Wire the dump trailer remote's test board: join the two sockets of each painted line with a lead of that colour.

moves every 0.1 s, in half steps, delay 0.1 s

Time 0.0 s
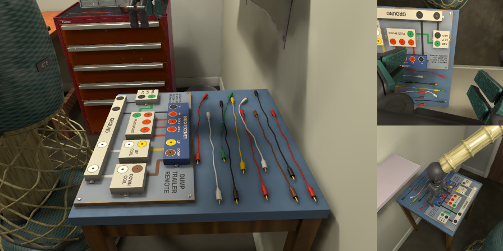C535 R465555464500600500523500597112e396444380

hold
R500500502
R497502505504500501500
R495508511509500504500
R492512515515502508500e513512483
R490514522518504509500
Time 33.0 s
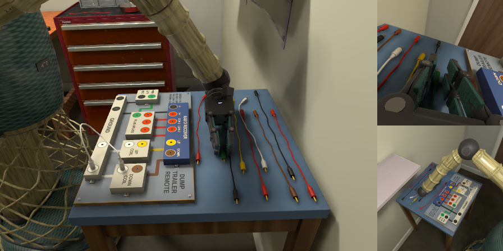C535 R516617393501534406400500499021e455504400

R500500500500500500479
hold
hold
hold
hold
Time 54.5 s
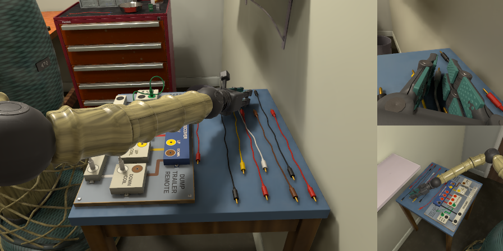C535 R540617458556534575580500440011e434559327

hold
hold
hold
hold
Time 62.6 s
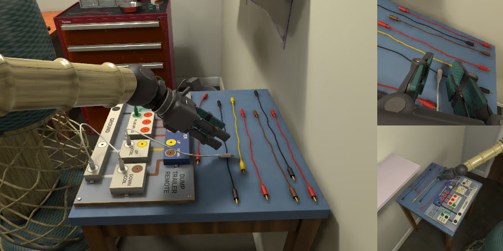C535 R513607389578562512515500401036e394527299

R509526496501496486500
R502516499
R500508498
hold
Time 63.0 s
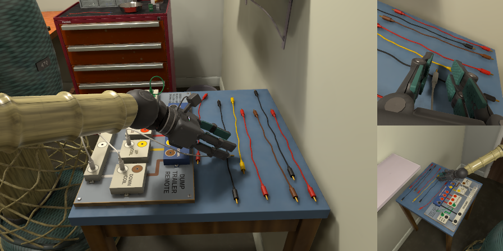C535 R515611388582555514516500401036e393533297

hold
R500500502500500500489
R499502504
R500506506
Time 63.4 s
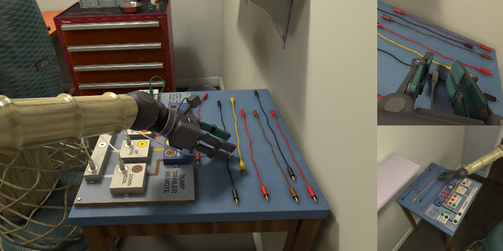C535 R515612388582555514516500401028e393534297

R502508507
R502508507498502500500
R501510504
R500512502500500500500
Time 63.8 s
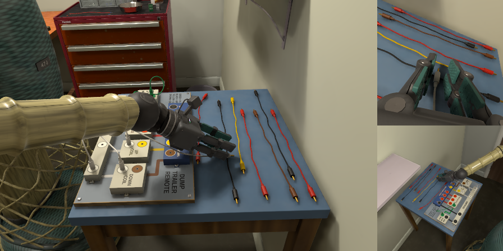C535 R515614389582555513516500401025e395535298

R500510500
hold
R500500502
hold
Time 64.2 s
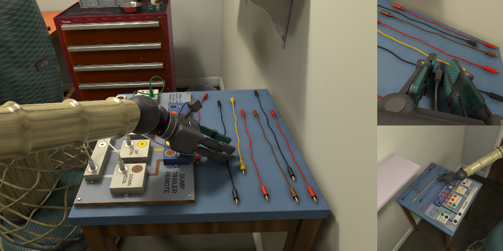C535 R515615389582555513516500401025e395536298

hold
R500500500
hold
R500498500
R500498498
hold
R500500498
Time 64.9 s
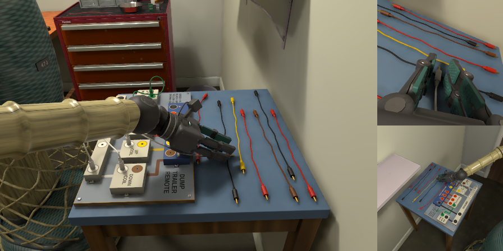C535 R515615388582555513516500401025e395536298

R500500500500500500475
hold
hold
hold
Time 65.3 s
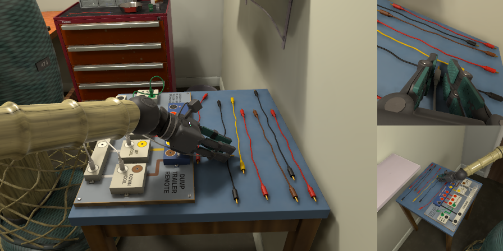C535 R515615388582555513516500401011e395536298

R500500500
hold
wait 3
R498496500
R490484498499498504500
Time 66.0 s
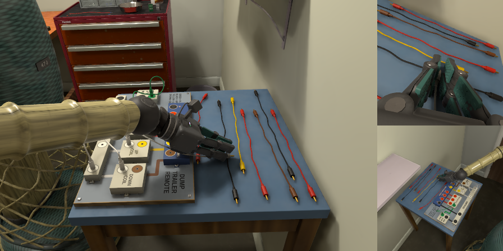C535 R515615388582555513516500401010e394536298

R481470493498496510500e480460497
R463456491496494517500e465444493
R447446489496496524500
R432444491495498528500
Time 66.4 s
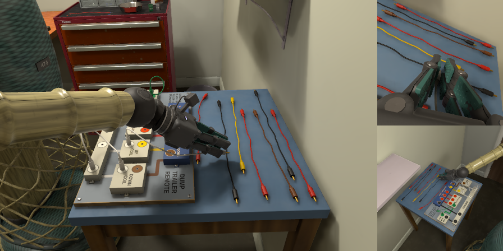C535 R509608386577562515519500402010e387525297

R423446493495500530500
R417450496494502532500
R413454495494502533500e452430509
R410456496493504535500e457442508
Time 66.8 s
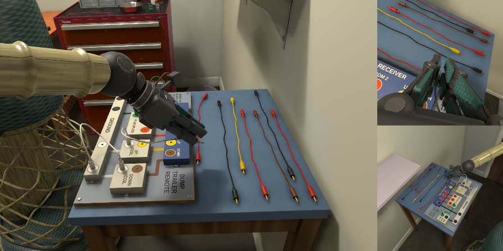C535 R492597385562577512519500402010e376508298

R408458498493504537500e461448509
R405462499492504541500e468452513
R403464501491506545500e476456515
R404470505492506549500
